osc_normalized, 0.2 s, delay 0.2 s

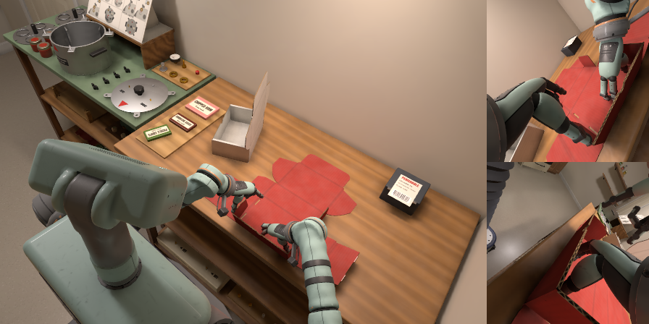R 444 -42 13, 14 2 -99, -5 100 1, 77, tips 11 -5 105, 17 85 105, 3 84 105. L 440 74 117, 13 -5 -99, -92 36 -14, 60, tips 13 10 103, 13 -88 104, 5 -37 62. Base. Camera -64 -301 1005, 52 42 -75, 65 -76 4

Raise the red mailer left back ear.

[0.000, 0.000, 0.000, 0.000, 0.000, 0.000, -0.84, 0.000, 0.000, 0.000, 0.000, 0.000, 0.000, 0.000, 0.000, 0.000, 0.000, 0.000, 0.000, 0.000, 0.000, 0.000, -0.49, 0.000, 0.000, 0.000, 0.000, 0.000, 0.000, 0.000, 0.000, 0.000, 0.000, 0.000, 0.000]
